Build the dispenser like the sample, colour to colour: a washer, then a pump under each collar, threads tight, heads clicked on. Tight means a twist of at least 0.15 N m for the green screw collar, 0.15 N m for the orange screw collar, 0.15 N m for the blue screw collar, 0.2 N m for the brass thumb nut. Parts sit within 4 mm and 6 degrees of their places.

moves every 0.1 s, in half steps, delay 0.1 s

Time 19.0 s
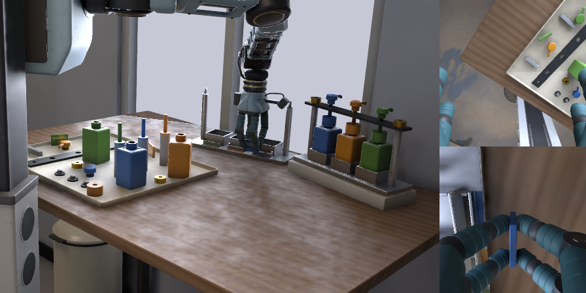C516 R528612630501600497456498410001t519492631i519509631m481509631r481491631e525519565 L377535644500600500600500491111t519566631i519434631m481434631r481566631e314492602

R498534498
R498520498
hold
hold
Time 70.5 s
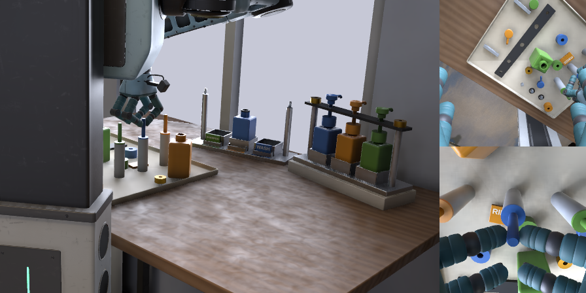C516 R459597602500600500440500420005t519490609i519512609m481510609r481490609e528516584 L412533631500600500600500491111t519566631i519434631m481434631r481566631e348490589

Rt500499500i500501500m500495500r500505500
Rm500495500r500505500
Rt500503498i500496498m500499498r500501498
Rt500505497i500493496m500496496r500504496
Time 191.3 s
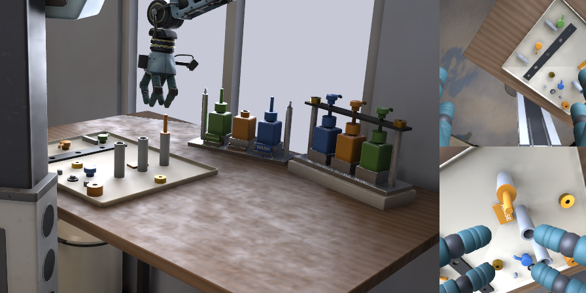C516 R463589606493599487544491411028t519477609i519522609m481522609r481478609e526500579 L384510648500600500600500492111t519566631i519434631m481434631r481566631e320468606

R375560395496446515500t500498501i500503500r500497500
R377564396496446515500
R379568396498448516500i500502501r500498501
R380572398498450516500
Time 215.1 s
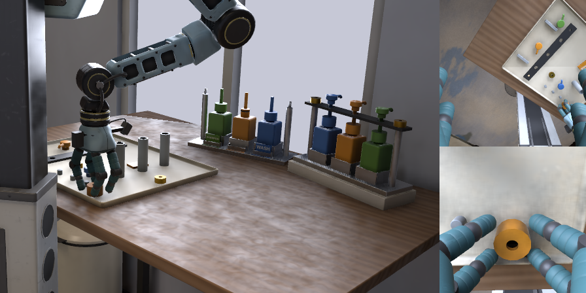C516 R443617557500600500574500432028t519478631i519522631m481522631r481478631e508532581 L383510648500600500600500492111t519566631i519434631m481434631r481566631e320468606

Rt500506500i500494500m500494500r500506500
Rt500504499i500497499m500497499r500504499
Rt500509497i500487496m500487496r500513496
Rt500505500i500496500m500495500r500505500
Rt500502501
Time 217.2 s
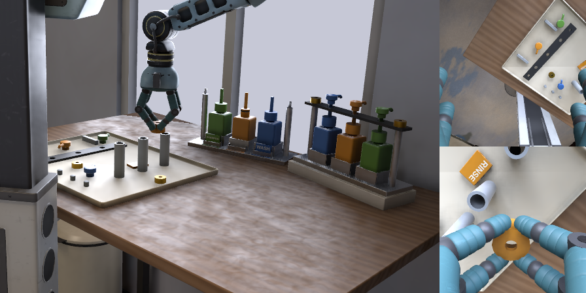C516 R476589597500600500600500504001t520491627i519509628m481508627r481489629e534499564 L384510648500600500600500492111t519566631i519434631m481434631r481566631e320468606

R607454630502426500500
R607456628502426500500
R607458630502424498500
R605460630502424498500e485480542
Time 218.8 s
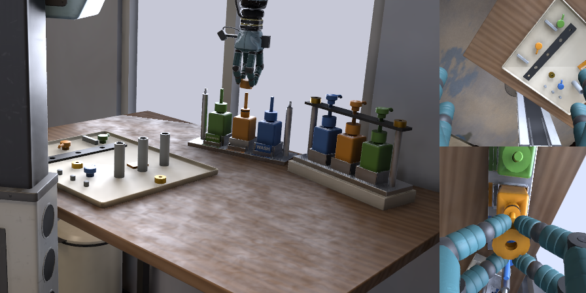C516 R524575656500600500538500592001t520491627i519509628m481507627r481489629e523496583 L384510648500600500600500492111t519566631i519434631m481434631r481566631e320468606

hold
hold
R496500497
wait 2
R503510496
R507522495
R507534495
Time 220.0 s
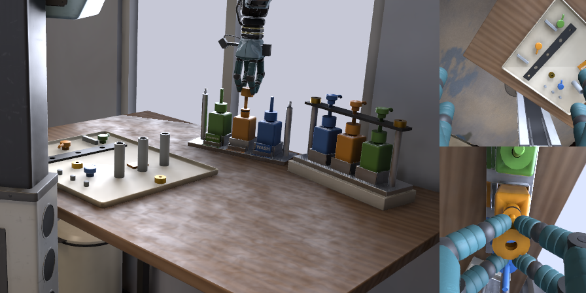C516 R525582656500600500538500592001t520491627i519509628m481507627r481489629e522499584 L384510648500600500600500492111t519566631i519434631m481434631r481566631e320468606

R498516498
hold
hold
hold
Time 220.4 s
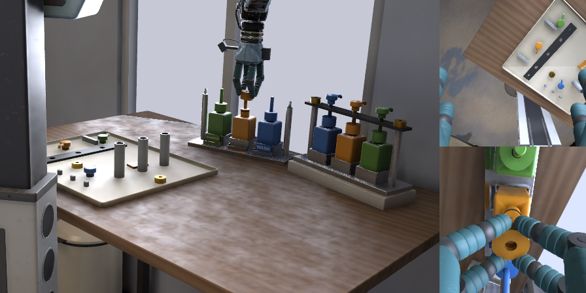C516 R525583656500600501538499592001t520491627i519509627m481506627r481489629e521500585 L383510647500600500600500492111t519566631i519434631m481434631r481566631e321468606

hold
R503532496
R505548497
R505558497
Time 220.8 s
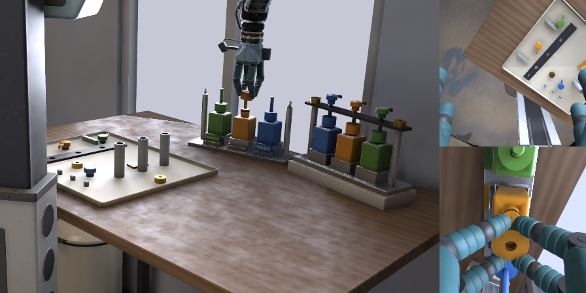C516 R525583656500600502538499592001t521491626i519508627m481505626r481488629e521500585 L383510647500600500600500492111t519566631i519434631m481434631r481566631e321468606

R503566494m500483491
R505574497496498499500
R507580497
R511510510500500502500
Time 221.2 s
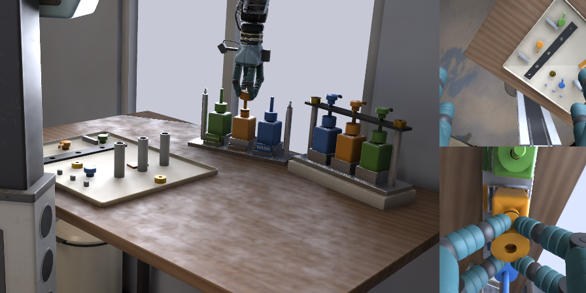C516 R525584656499600503538497592001t521491626i519509626m481504623r481488629e520502586 L382510646500600500600500492111t519566631i519434631m481434631r481566631e321468606

Ri500480490m500486495r500524487 L512506514
hold
hold
R501510496498500498500
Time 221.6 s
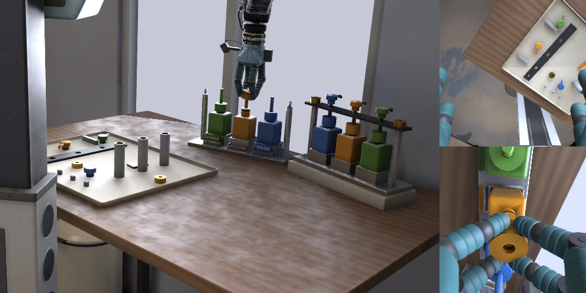C516 R526583658498600503538498592002t521490627i519508627m481503624r481488629e521501585 L383511648500600500600500492111t519566631i519434631m481434631r481566631e321469606

hold
hold
hold
hold
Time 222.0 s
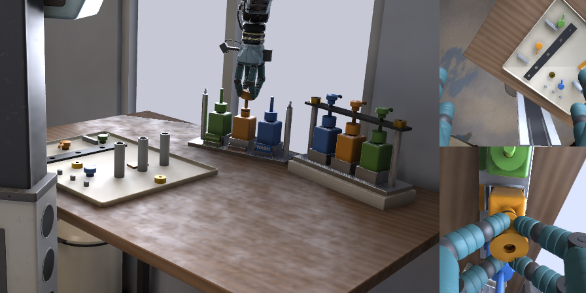C516 R526583658499600502538498592002t521490627i519508627m481503625r481488629e521501586 L383510648500600500600500492111t519566631i519434631m481434631r481566631e321468606

R500500498
R501490496
R499480496
R495468495498500498500
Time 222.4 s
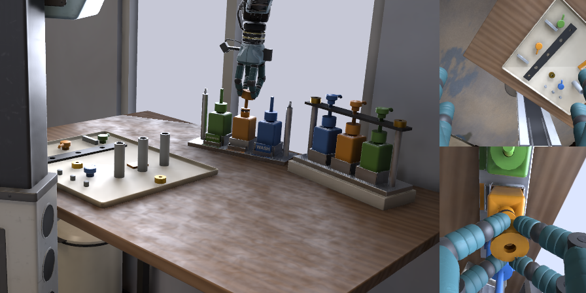C516 R526582658499600502538498592001t521490627i519508627m481504625r481488629e521500585 L384511648500600500600500492111t519566631i519434631m481434631r481566631e320468606

R491464493496500497500
R487464490494500497500
R489474492
R493486495
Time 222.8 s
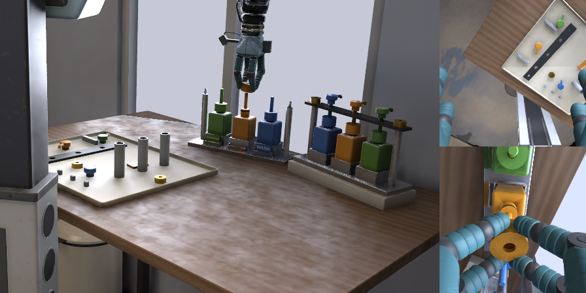C516 R525577657500600500538500592002t521490627i519508627m481504625r481488629e522497584 L384510648500600500600500492111t519566631i519434631m481434631r481566631e320468606

hold
hold
hold
hold
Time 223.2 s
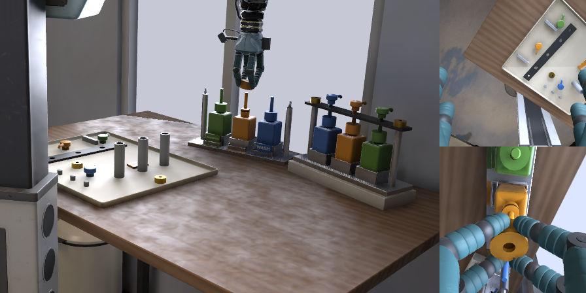C516 R524576657501600499538500592002t521490628i519508628m481504625r481488629e523497584 L384511648500600500600500492111t519566631i519434631m481434631r481566631e320468606

R496506497502500486500
R496514497504500474500
R496526497504500474500
R496534497
R498536498
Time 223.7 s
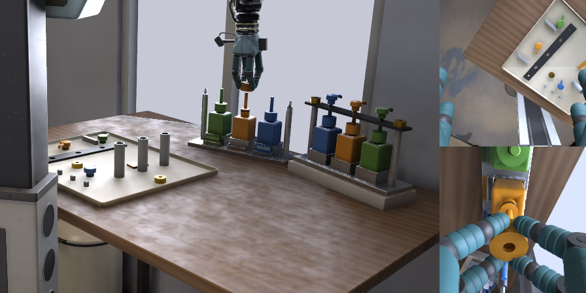C516 R525579657511599501538495592002t521490628i519508628m481504625r481488629e522497585 L384510648500600500600500492111t519566631i519434631m481434631r481566631e320468606

R498534498
R499530496
R498526498
R499520496
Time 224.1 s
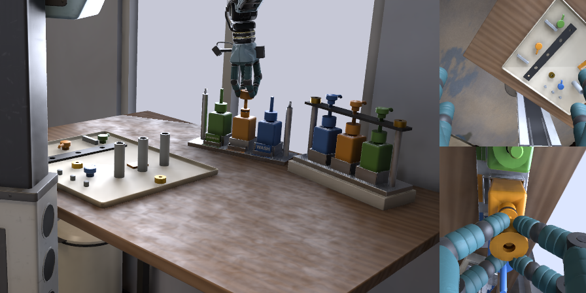C516 R524584657513599501538494592002t521490628i519508628m481504625r481488629e521499586 L384511648500600500600500492111t519566631i519434631m481434631r481566631e320468606

hold
R498504498
hold
hold
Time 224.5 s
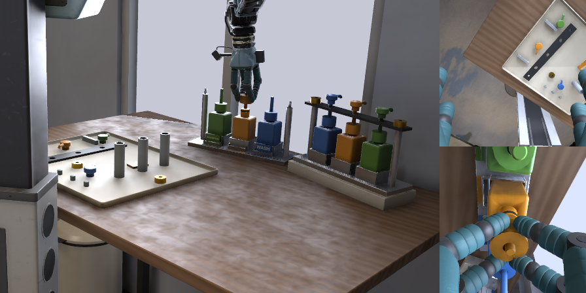C516 R524586657513599501538494592002t521490628i519508628m481504625r481488629e521500586 L384511648500600500600500492111t519566631i519434631m481434631r481566631e320468606

R498512500
R498524500
R498532500
R498530498
R498526498
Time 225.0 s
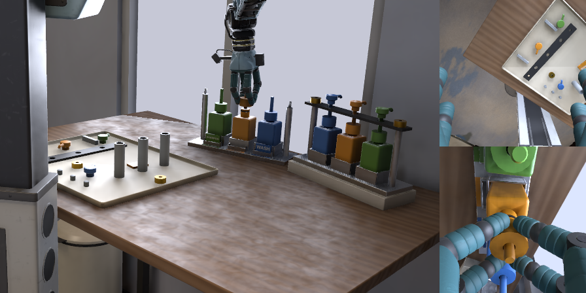C516 R524589657513599501538494592002t521490628i519508628m481504625r481488629e519502587 L384511648500600500600500492111t519566631i519434631m481434631r481566631e320468606

R498524498
hold
hold
R498504498
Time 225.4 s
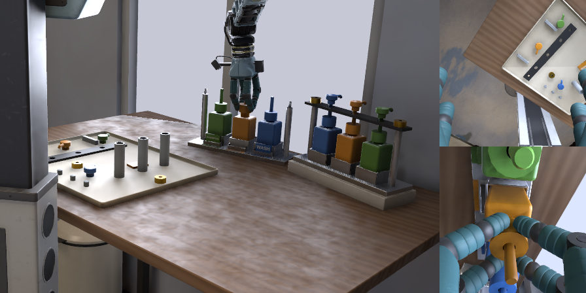C516 R525592657513599501538494592002t521490628i519508628m481504625r481488629e518503588 L384511648500600500600500492111t519566631i519434631m481434631r481566631e320468606

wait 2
R498502498t498512495m500486492
Rt498507498i500488494m500493497r500517492
Rt498496501i500503500m500508503r500501498
Rt498487503i500514504m500519506r500490502
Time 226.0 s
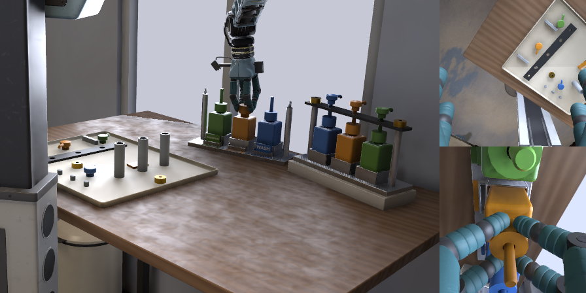C516 R524592657513599501538494592002t522490628i519509628m481504625r481487629e518503588 L383511648500600500600500492111t519566631i519434631m481434631r481566631e320468606

Rt498486503i500516503m500521506r500488502
Rt498486503i500516503m500521505r500488502
Rt497492501i500507501m500509502r500492501
Rt499499500i500502500m500502500r500498500
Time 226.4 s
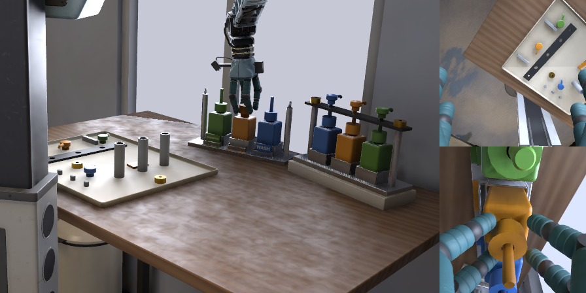C516 R524593657513599501538494592033t520475632i519524631m481525631r481476631e518504588 L384511648500600500600500492111t519566631i519434631m481434631r481566631e320468606

R498498498500500502500i500499500
R499496496499500508500t500503500r500502500
R497494495498500514500t500502500m500499500
R497494493499500520500m500499500r500501500
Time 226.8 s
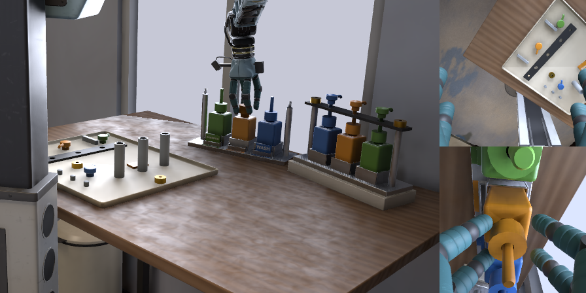C516 R524592657511599501538495592032t519475631i519524631m481525631r481475631e518504587 L384511648500600500600500492111t519566631i519434631m481434631r481566631e320468606

R497492493499498520500
R499494496
R498496498501500508500
hold
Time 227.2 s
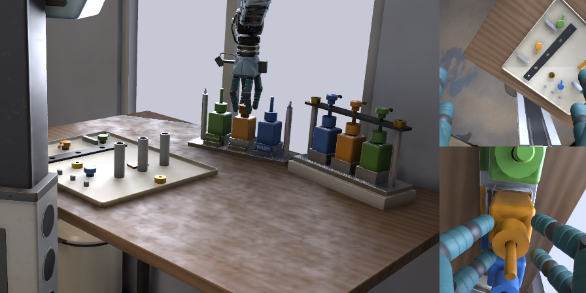C516 R524591656501600500538500593031t518476631i519524631m481524631r481476631e519504586 L384511648500600500600500492111t519566631i519434631m481434631r481566631e320468606

hold
R498500498
hold
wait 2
R499500496
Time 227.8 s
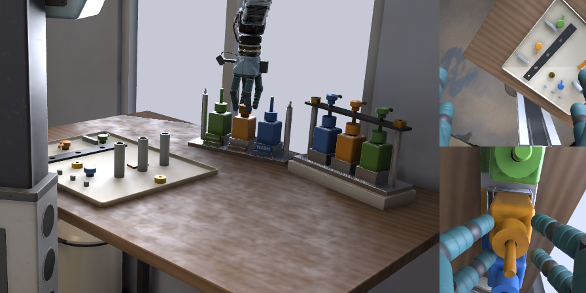C516 R524591656500600500538500592031t518476631i519524631m481524631r481476631e519504586 L384511648500600500600500492111t519566631i519434631m481434631r481566631e320468606

hold
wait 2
Rt500506500i500495500m500495500r500505500
hold
Rt500506500i500495500m500495500r500505500
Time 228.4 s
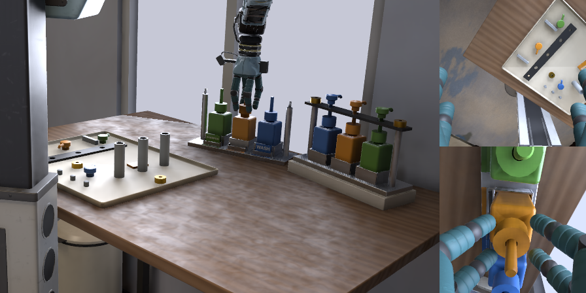C516 R524591656500600500538500592024t518480631i519521631m481521631r481479631e519504586 L384511648500600500600500492111t519566631i519434631m481434631r481566631e320468606

Rt500506500i500495500m500495500r500505500
Rt500506500i500495500m500495500r500505500
Rt500506500i500495500m500495500r500505500
Rt500503500i500495500m500495500r500505500
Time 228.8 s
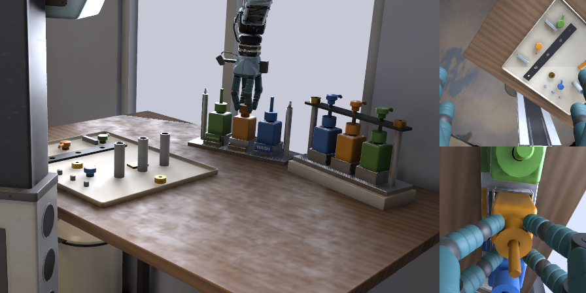C516 R524591656500600500538500592013t519486632i519516631m481516631r481484631e519504586 L384511648500600500600500492111t519566631i519434631m481434631r481566631e320468606

Rt500500499i500495500m500500499r500505500
Rt500506498i500494498m500494498r500506498
Rt500514494i500483492m500482492r500517492
Rt500521490i500473484m500471485r500527484
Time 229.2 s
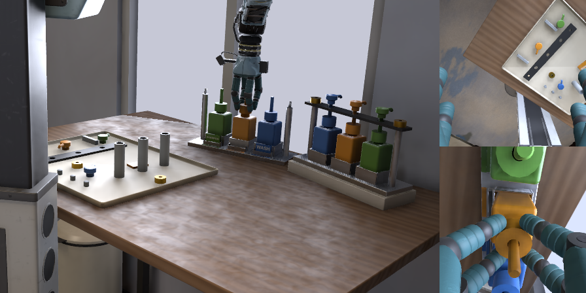C516 R524591656500600500538500592007t519489631i519513631m481514631r481488631e519504586 L384511648500600500600500492111t519566631i519434631m481434631r481566631e320468606

Rt500520489i500471482m500470483r500529482
R499500496500506500500i500472483
R499502496500546500500t499515493i500476487m500476487r500524487
R497504495500592500500t499511495i500481491m500481491r500518491e494498509
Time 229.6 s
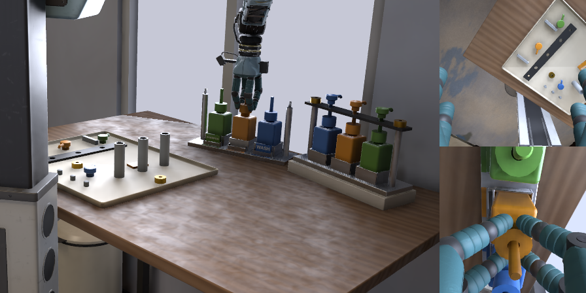C516 R524591656500600500543500590001t520493629i519511630m481511630r481490630e519504586 L384511648500600500600500492111t519566631i519434631m481434631r481566631e320468606

R497506495500630500500
R496504497500648500500t499512494i500480489m500479489r500520489
R498502498500652500500t499514492i500477487m500477487r500523487
R498502498500654500500t499516491i500474485m500474485r500526485
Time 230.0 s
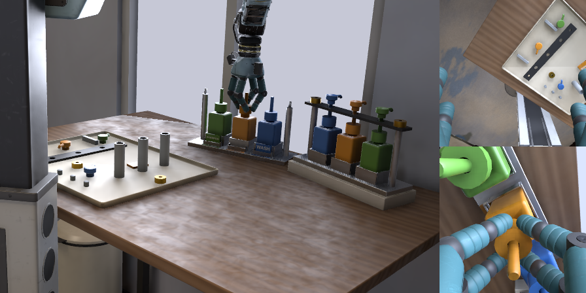C516 R524592656500600500593500538002t520492629i519511630m481511630r481489630e519504587 L384511648500600500600500492111t519566631i519434631m481434631r481566631e320468606

R498502498500654500500t499517491i500473484m500473484r500527484
R498502498500656498500
R498502498500656498500e493490509
R498502498500656498500
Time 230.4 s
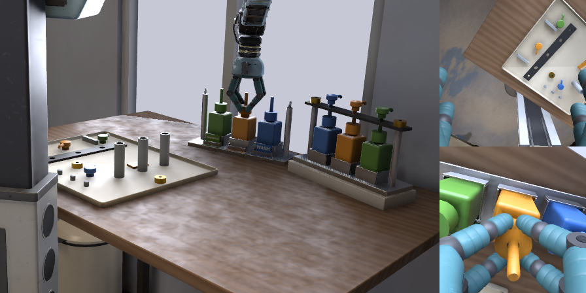C516 R524592656500600500590500456001t520493629i519511630m481511630r481490630e519504587 L384511648500600500600500492111t519566631i519434631m481434631r481566631e320468606

R498502498500656500500
R498502498502656500500
R498502498502654500500
R498502498500654498500
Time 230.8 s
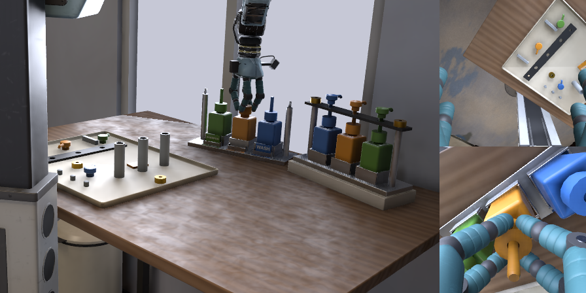C516 R524592656500600500526500404001t520493629i519511630m481511630r481490630e518502588 L384511648500600500600500492111t519566631i519434631m481434631r481566631e320468606

R498502498500654500500
R498502498500656500500
R498502498500656500500
R498502498500656498500
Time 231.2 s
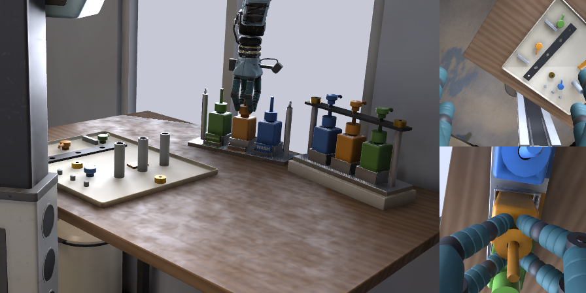C516 R524592656500600500445500416001t520493629i519510630m481511629r481490630e518502588 L384511648500600500600500492111t519566631i519434631m481434631r481566631e320468606

R498502498500654498500
R498502498500654498500e492492511
R498502498500654500500
R498502500500656500500
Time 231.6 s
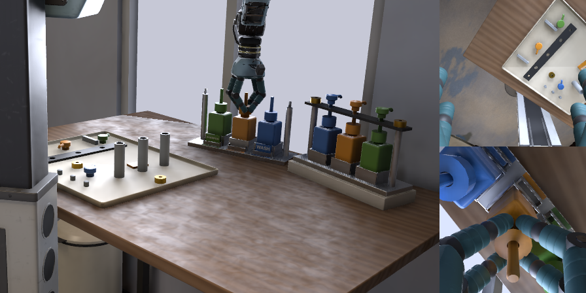C516 R524592656500600500401500485001t520493629i519510630m481511629r481490630e518501588 L384511648500600500600500492111t519566631i519434631m481434631r481566631e320468606

R498502498500656500500
R498502498500648500500
R498502498500608500500
R498502498500562500500
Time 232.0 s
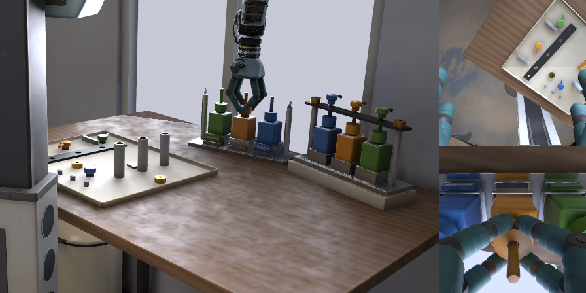C516 R524592656500600500420500560001t520493629i519510630m481511629r481490630e517500589 L384511648500600500600500492111t519566631i519434631m481434631r481566631e320468606

hold
hold
hold
hold
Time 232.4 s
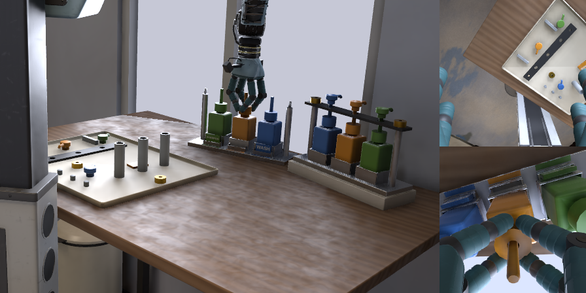C516 R524592656500600500427500569001t520493629i519510630m481511629r481490630e517500589 L384511648500600500600500492111t519566631i519434631m481434631r481566631e320468606

Rt499513493i500477487m500477487r500524487
Rt499502498i500489495m500489495r500511495
Rt499490501i500505500m500505500r500495500
Rt499486502i500511501m500511501r500489501
Rt499486502i500513502m500512502r500489501
Rt499490501i500512502m500512502r500490501
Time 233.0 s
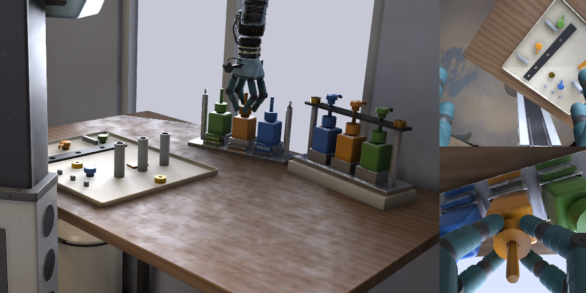C516 R524593656500600500427500568022t519480631i519518630m481519630r481481631e517500589 L384511648500600500600500492111t519566631i519434631m481434631r481566631e320468606

Rt499497501i500505501m500504501r500496501
Rt499501500i500501500
R498498498500476500500i500499500r500501500
R498498498500430500500m500499500
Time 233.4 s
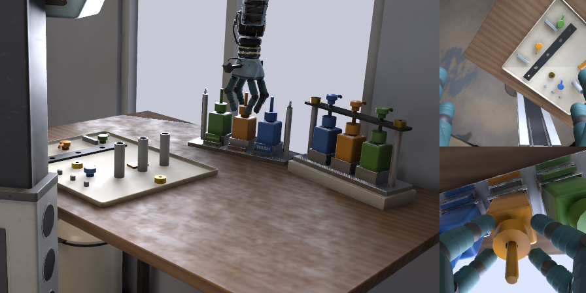C516 R524593656500600500426500567029t518477631i519523631m481523631r481477631e517500589 L384511648500600500600500492111t519566631i519434631m481434631r481566631e320468606

R498498498500388500500i500499500
R498500498500360500500
R498500498500350500500
R498500498500346500500
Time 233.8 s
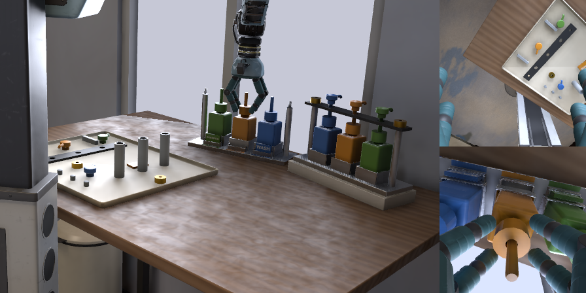C516 R524592656500600500400500507028t518478631i519523631m481523631r481477631e518501588 L384511648500600500600500492111t519566631i519434631m481434631r481566631e320468606

R498500498500346500500
R498500498500344500500
R498500498500344500500e498502502
R498500498500344500500
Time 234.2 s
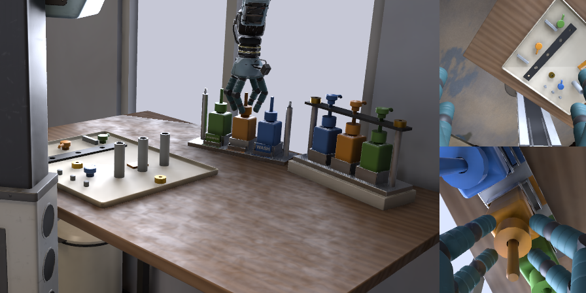C516 R524592656500600500429500430028t518478631i519523631m481522631r481477631e518502588 L384511648500600500600500492111t519566631i519434631m481434631r481566631e320468606

R498500498500346500500
R498500498500346500500
R499502496500346500500
R498500498500346500500
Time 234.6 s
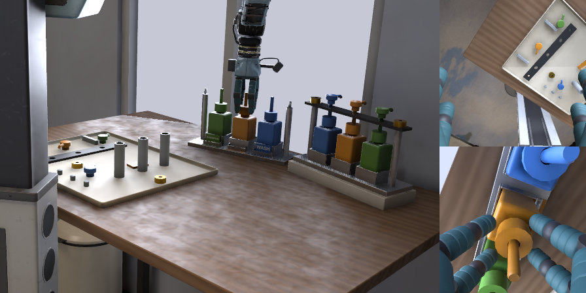C516 R524592656500600500505500400028t518478631i519523631m481522631r481477631e518503588 L384511648500600500600500492111t519566631i519434631m481434631r481566631e320468606

R498500498500344500500
R498500498500344502500
R498500498500344500500e497500504
R499500496500346500500
